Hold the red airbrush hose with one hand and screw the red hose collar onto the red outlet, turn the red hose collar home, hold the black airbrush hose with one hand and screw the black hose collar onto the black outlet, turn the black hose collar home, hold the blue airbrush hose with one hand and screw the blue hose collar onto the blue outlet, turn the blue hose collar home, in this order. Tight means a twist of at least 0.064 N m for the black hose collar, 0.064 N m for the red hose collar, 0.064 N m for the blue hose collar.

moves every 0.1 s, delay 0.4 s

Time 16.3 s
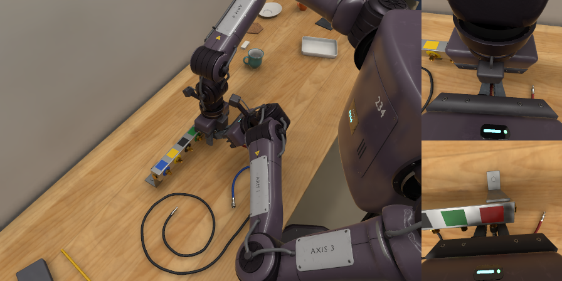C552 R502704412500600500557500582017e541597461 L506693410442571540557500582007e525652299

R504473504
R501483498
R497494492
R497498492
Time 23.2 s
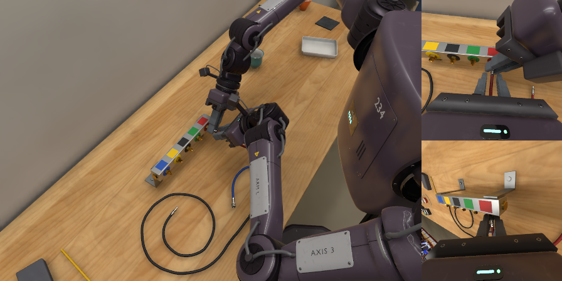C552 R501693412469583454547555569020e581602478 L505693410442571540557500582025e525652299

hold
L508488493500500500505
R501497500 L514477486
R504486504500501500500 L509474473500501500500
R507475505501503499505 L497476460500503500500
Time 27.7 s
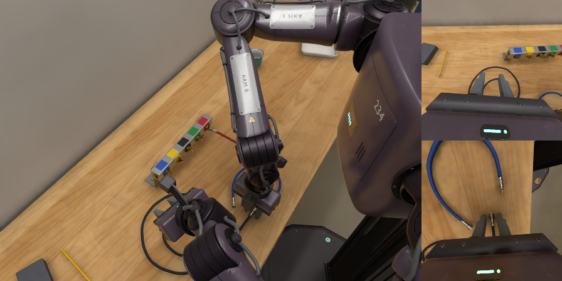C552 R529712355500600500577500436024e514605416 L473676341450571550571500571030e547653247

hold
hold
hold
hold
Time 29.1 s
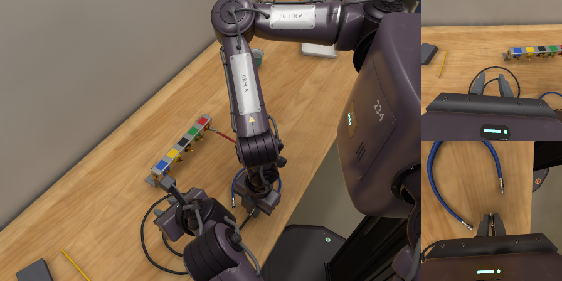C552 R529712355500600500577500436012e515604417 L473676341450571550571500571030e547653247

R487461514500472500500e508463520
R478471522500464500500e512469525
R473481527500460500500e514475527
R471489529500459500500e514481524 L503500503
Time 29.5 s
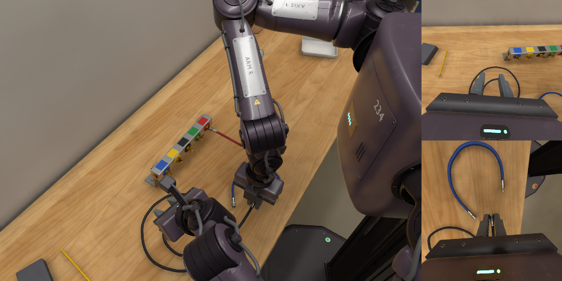C552 R528696357500600500588500452012e516593420 L473676341450571550571500571030e547653247

R471494529500459500500e513485521 L510500513500498501500
R471498530500458500500e512488519 L519502526500496500500
R472502531500458501500e510492515 L528504538500494500500
R472506532500460501500e508494512 L533505545499493500500
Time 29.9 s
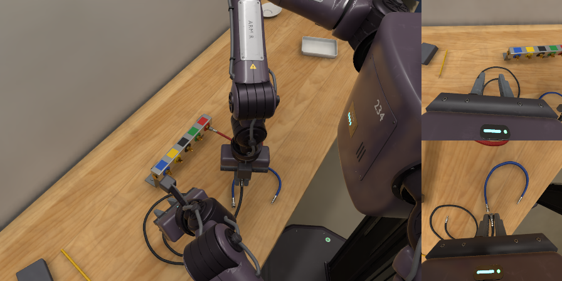C552 R516687368500600500600500509012e522581432 L473676342450571550571500571030e547653248

R469512532500466501500e504506511 L536506548499493500500
R467516530500474500500e501520513 L535505549500493501500
R475512522500486500500e500522511 L531508547501494501500
R484504512500495501500e500512506 L527511543501496500500e470491524
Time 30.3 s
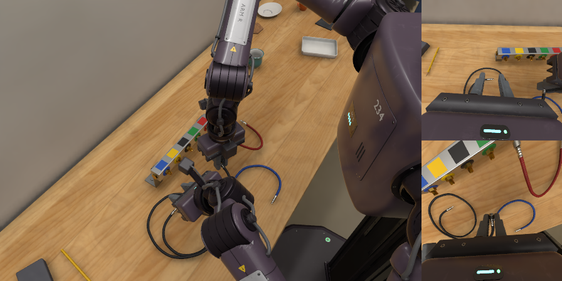C552 R503688381500600500576500566012e526577438 L484678357446571546565500576030e547660257

R493500505 L520510531500498500500e478494523
R499499500 L514507521
R500498499 L508504512
L504502506
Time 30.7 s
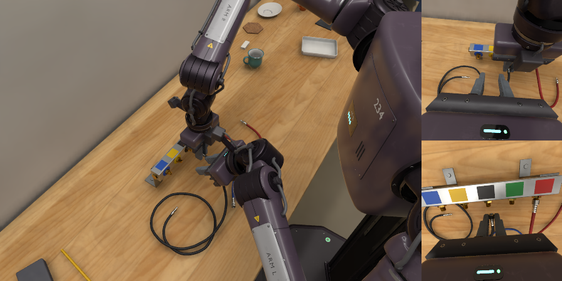C552 R492693392500600500557500582012e527583443 L497682378442571541557500582030e537658268

L502501502
hold
hold
hold
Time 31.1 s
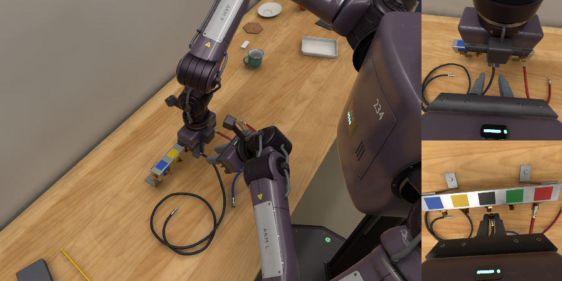C552 R491693392500600500557500582012e527584444 L501684384442571540557500582030e532656274

hold
hold
R501499498 L501499498
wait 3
R499499499 L495505503
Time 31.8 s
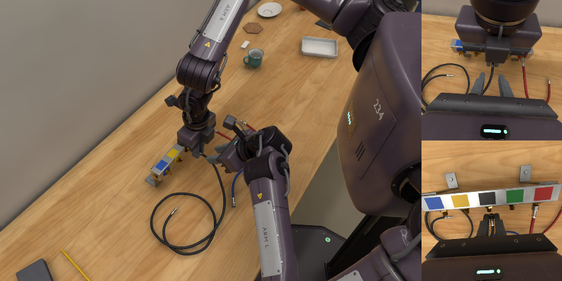C552 R491693392500600500557500582012e527584443 L502684384442571540557500582030e532656273

R496499499 L489510506
R495500500 L487511507
R497500501 L488510507500500500492
R499499501 L490509506
R499499501 L492508505
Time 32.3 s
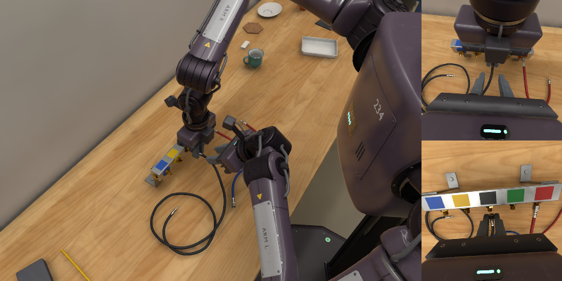C552 R491693391500600500557500582012e527584443 L500686385442571540557500582030e530655274

R499499501 L495507503
R498499501 L496505502
hold
L500500500
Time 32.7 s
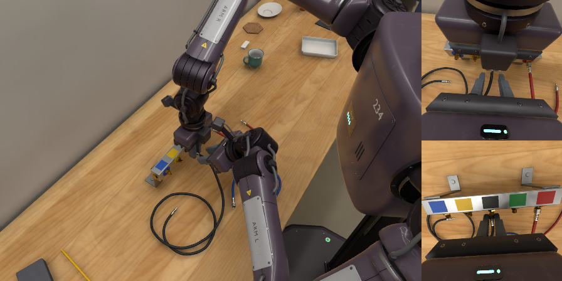C552 R489693392500600500557500582012e527584443 L494691388442571540557500582029e528654277

R499499499
L501500499500500500478
hold
hold
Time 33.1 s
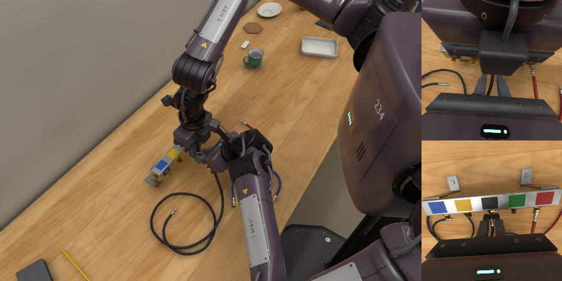C552 R489693392500600500557500582012e527584443 L493692389442571540557500582022e527653278

hold
hold
L500499499
hold
hold
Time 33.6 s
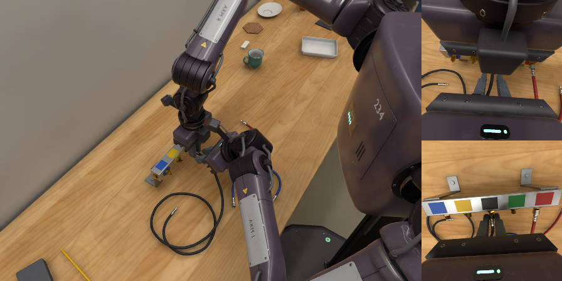C552 R489693392500600500557500582012e527584443 L493693389442571540557500582014e527653278

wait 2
R500499499500500500515
R500499498500500500505
R497498493 L500500499
R494499488
R493508488
R497521494
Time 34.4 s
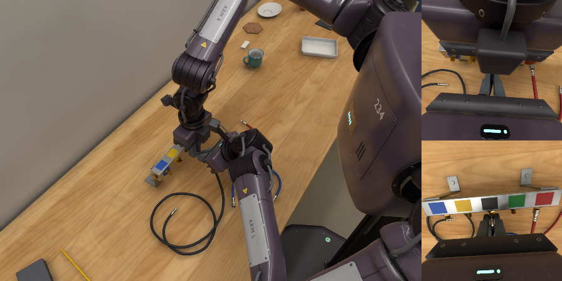C552 R489693392501600500557500582012e527584443 L493693390442571540557500582007e527653278

R495526491498499502500 L499499500
R497526492 L500499500501500500500
R503516502
R510503511499499501507e510507519 L500499500
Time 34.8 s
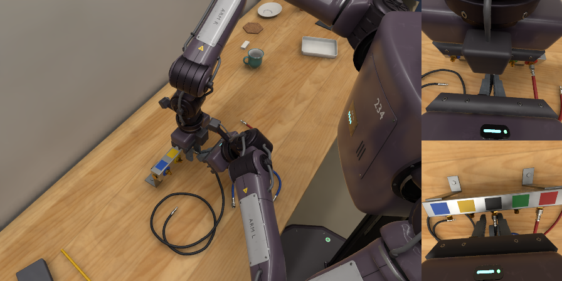C552 R488696392502600501558498582020e524587440 L493693390442571540557501582007e527653278

R511488512e511500518
R508477508
R506472507
R505473505 L498500498
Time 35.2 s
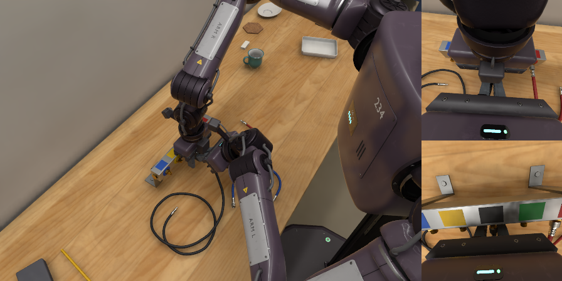C552 R489704393500600500557500582017e525592443 L493693390442571540557500582007e527653278

R498483495
R491496485
R491511486
R494522490
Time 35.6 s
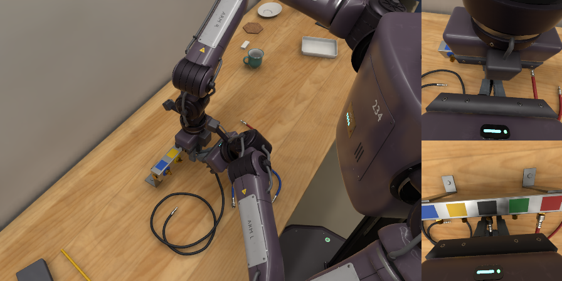C552 R489695393499600499556501583020e528587446 L493693390442571541557499582007e527653278

R494527491
R496526493
R503515502498499501506e502506505
R510502512e508497513 Le503504502
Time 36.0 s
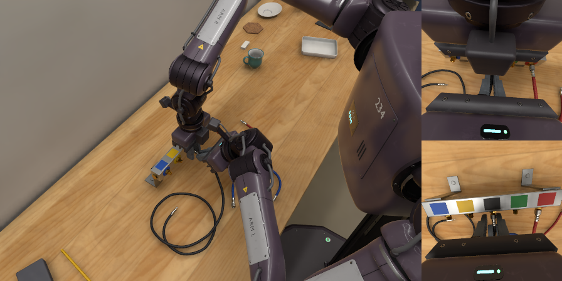C552 R488696392501600501557498582020e525590441 L493693390441571539556501583007e527653278

R510488513501500500514
R507477508 L499499499
R506472507
R504473504500500500494
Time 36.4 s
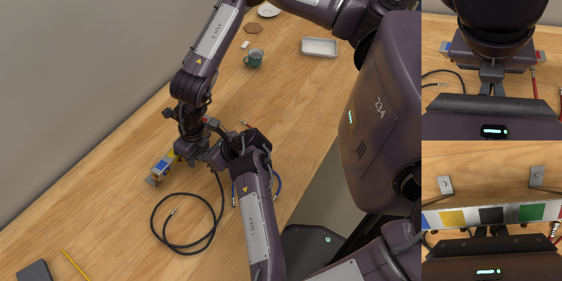C552 R489704393500600499557500582017e525592443 L493693390442571540557500582007e527653278

R497482494
R493493488
R494498489
R498500495
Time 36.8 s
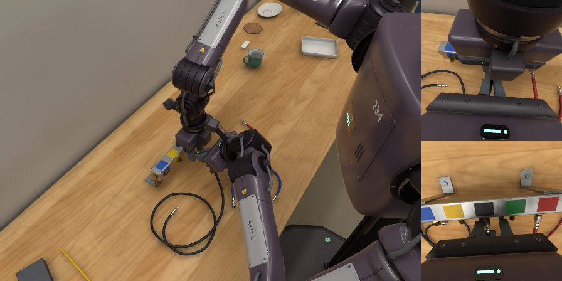C552 R490695395500600500556500583032e529587446 L492693390442571541557500582007e527654278

hold
hold
hold
hold
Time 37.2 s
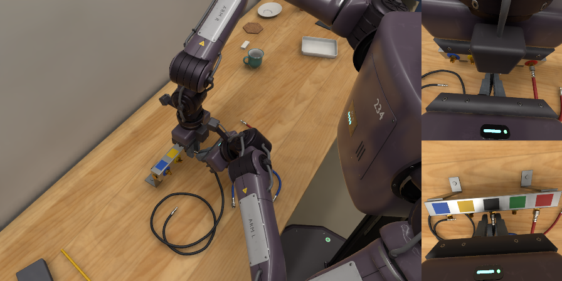C552 R488692392500600501557499582017e527587444 L492693390442571540557500582007e527654278

R499507495
R498515494
R497518494
R497518494499500501500e494508492
R497518494
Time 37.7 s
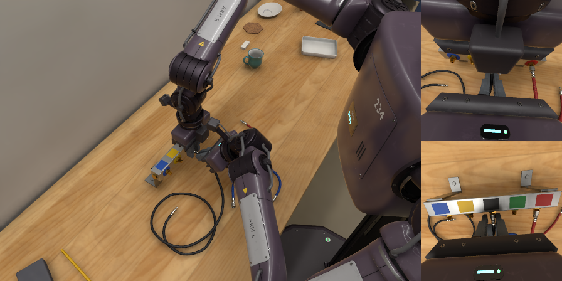C552 R488692392500600501557499582018e526587443 L492693390442571540557500582007e527654278

R498517495
R502511500
R506502505
R506492506
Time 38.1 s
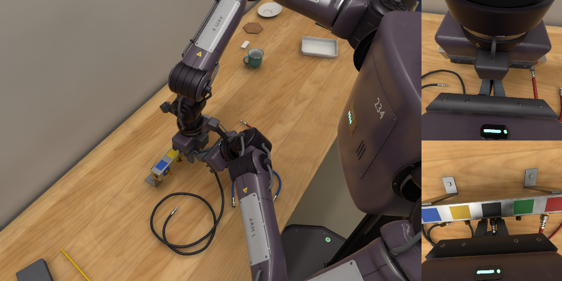C552 R488701392501600501557499582019e524591441 L492693390442571540557500582007e527654278

R503484503
R503481502
R503479502
R503478502
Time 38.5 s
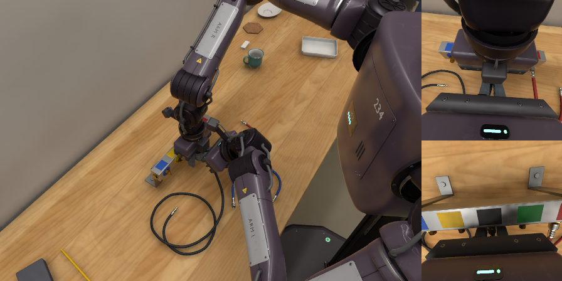C552 R489704393500600500557500582018e525592443 L492693390442571541557500582007e528654278

R502481501
R499488496
R495495492
R496506492
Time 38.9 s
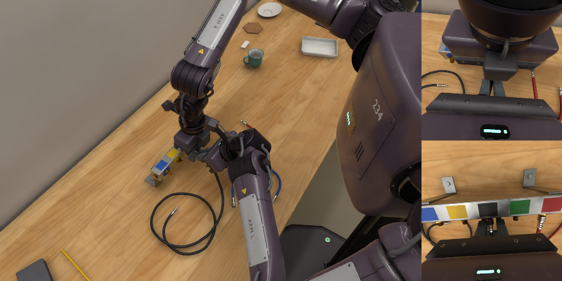C552 R489696393500600500557500582018e527588445 L492693390442571541557500582007e527654278

R498515495
R498519495
R498520495e494510493
R498519495e495509494
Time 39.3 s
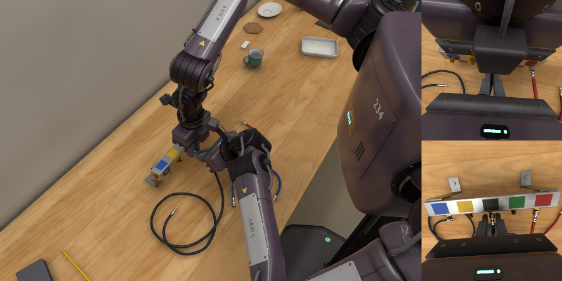C552 R488693392500600501557499582018e526587443 L492693390442571540557500582007e527654278

R499518496e496509495
R503511501e500505501
R506503506e504501507
R506493506e505498508 L500499499
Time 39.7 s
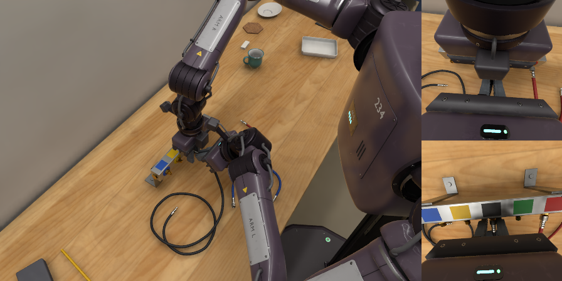C552 R488701392501600501557499582018e524591441 L492693390442571540557500582007e527653278

R503484503e504493505
R503479502
R503479502
R503477502
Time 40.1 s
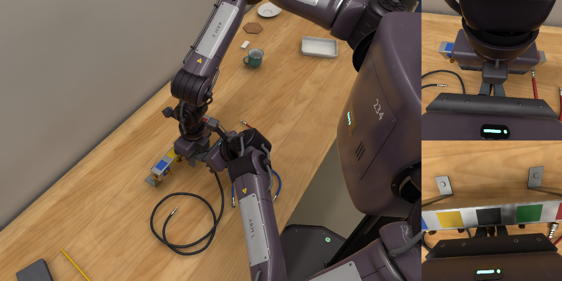C552 R489704393500600500557500582018e525592443 L492693390442571541557500582007e528654278

R502480502
R501489500
R499496497
R499500497
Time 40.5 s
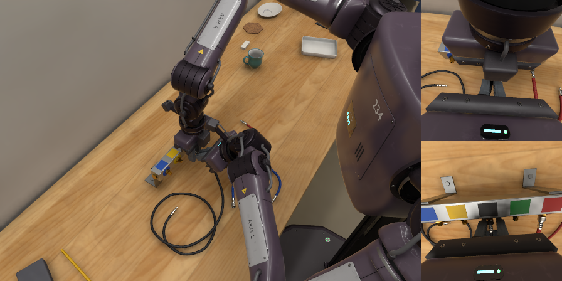C552 R489696393500600500557500582018e527587445 L492693390442571541557500582007e527654278

hold
hold
R501499499500500500483
hold
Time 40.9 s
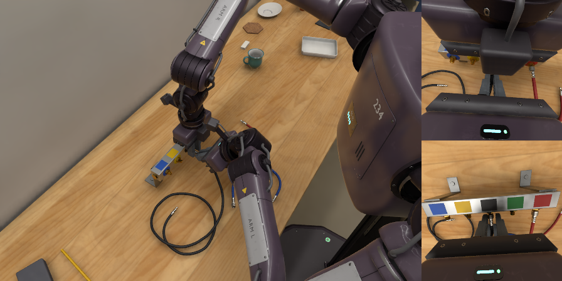C552 R488693393500600500557500582016e527587444 L492693390442571540557500582007e527654278

hold
hold
hold
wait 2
R500499499
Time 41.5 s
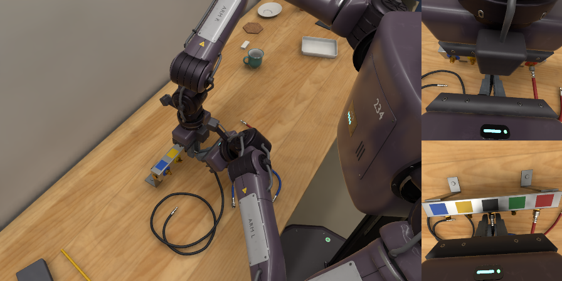C552 R488693393500600500557500582012e527587444 L492693390442571540557500582007e527654278

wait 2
R500499499493500505500
R499499498487500509500
R499499498484500511500
R499499498484500511500
R500499498484500511500
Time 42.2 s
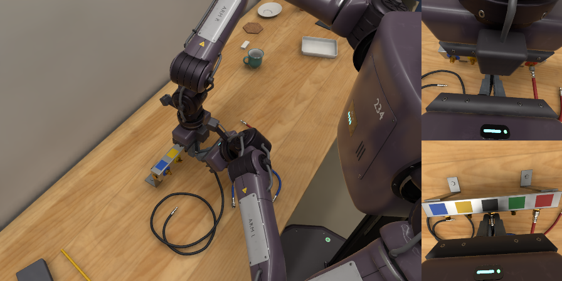C552 R488693393498600496557505582012e529587447 L492693390442571541557500582007e527654278

R500499498485500511500e534520528
R500499498485500511500
R500498498485500510514 L500499499500500500518
R500498499491500506513
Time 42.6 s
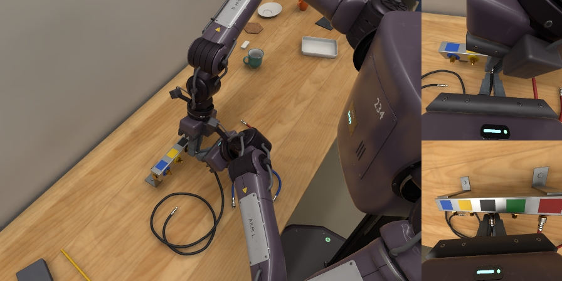C552 R488693392481594472553534577012e543593463 L492693390442571540557500582007e527654278

hold
hold
hold
hold
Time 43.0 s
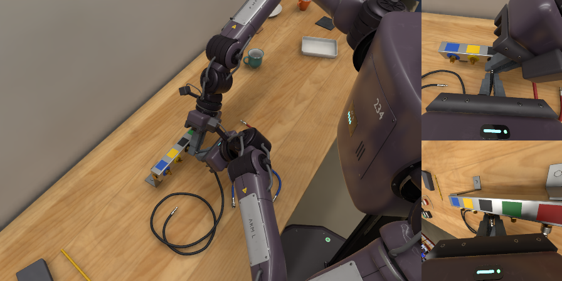C552 R487693392468583454547556569019e556599471 L492693390442571540557500582007e528654278

hold
hold
L501500499
hold
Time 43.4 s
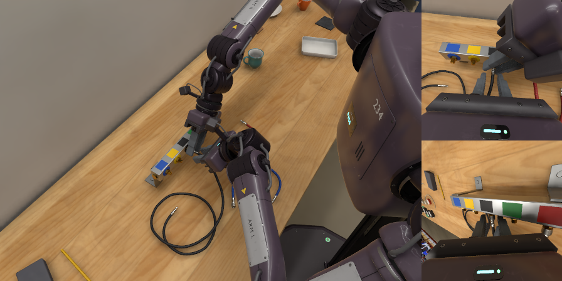C552 R487693392469583455547555569025e556599471 L492693390442571540557500582025e528654278

hold
R504486505 L508488493500500500505
R508473509502498502505 L515477486
R513472503511488507500 L513472473500502500500
R516479494520477512500 L506473461500504500500
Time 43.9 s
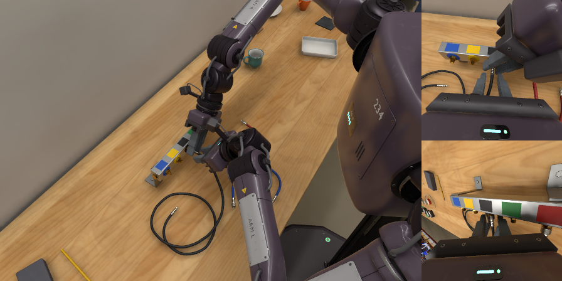C552 R487693392469583455547555569025e556599471 L492693390442571540557500582025e528654278

R515487486525470514500 L494481452500505500500
R514494482527468514500e468480482 L485488449500506500500
R515498482528467512500 L483491448500507500500e529503475
R515498482527466509500 L484492448500507500500
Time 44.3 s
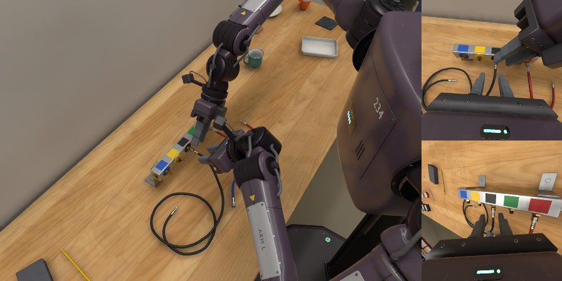C552 R492682394467587462528547584030e561595473 L497682380443571542560500580030e537659270

R516498482525465505500 L484492448499507500500
R517499483523465500500 L484491448499507500500e508479465
R517501483519464494500 L484490448500507500500e511477464
R517501483515463489500 L485490451501506500500e512476467
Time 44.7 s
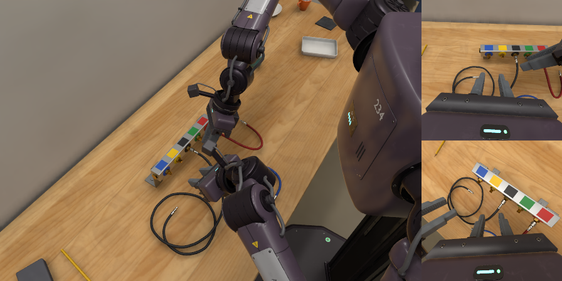C552 R498681386466592483475509596030e545586462 L489677357448571548568500574030e550660256

R517502485512463486500 L489493464500505500500
R517504485509463486500 L493495479500503500500
R519515482506463488500 L497498491
R520525479504465491500 L500499498
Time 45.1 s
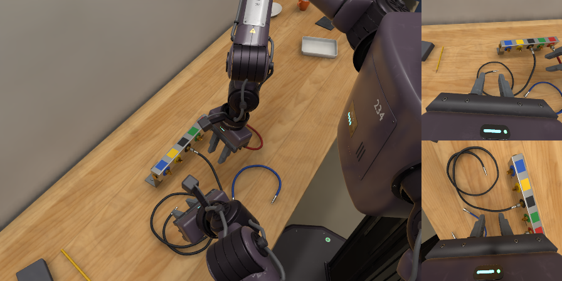C552 R505681378479598495426488567030e531578446 L482673334453571553575500566030e555650240

R516524482502475495500
R510517489500486499500e491507482
R505509496499494500500
hold
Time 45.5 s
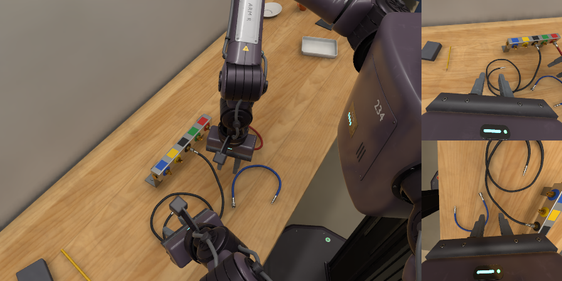C552 R513687370499600500401499516030e523579433 L479672328455571554577500564030e556647236

hold
hold
hold
hold
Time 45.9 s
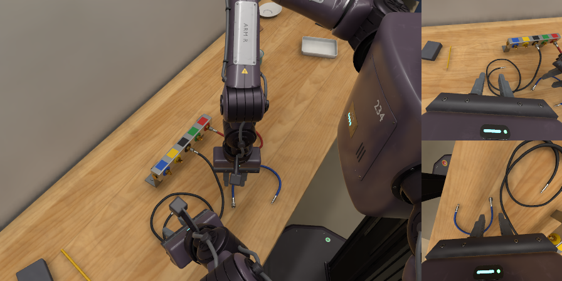C552 R515692367500600500400500502030e520581428 L479672328455571554577500564030e556647236

L501499501
R501499502
hold
R501500501
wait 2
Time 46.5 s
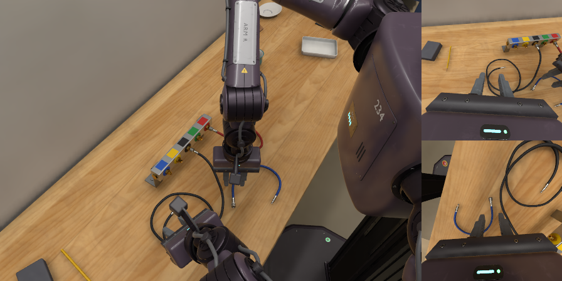C552 R515692367500600500400500503030e520581428 L479672328455571554577500564030e556647236

R501510496500500500494
R502522491
R502533488
R501538488
R501532494500500501494
